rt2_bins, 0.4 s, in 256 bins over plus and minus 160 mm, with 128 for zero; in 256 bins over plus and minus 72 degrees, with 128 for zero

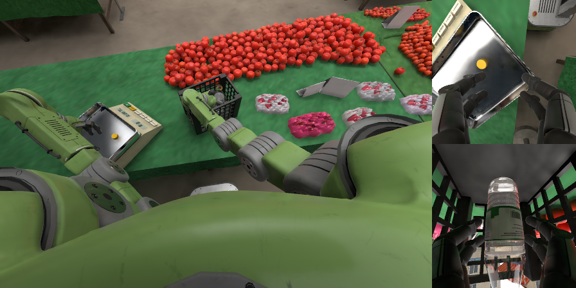R 662 -115 805, 41 -64 -65, 85 53 1, 75, tips 18 -45 146, 18 46 146, -18 45 146, -18 -44 146. L 414 489 953, 0 0 -100, -100 -1 0, 61, tips 18 38 147, 18 -38 146, -18 -38 147, -18 38 147. Camera 90 -7 1538, 36 -6 -93, -15 -99 0

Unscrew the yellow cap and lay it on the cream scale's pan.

0 128 129 131 128 128 128 91 128 125 128 128 130 128 128 130 128 128 125 128 128 128 128 128 128 128 133 128 128 128 128 128 128 128 128 128 128 128 128
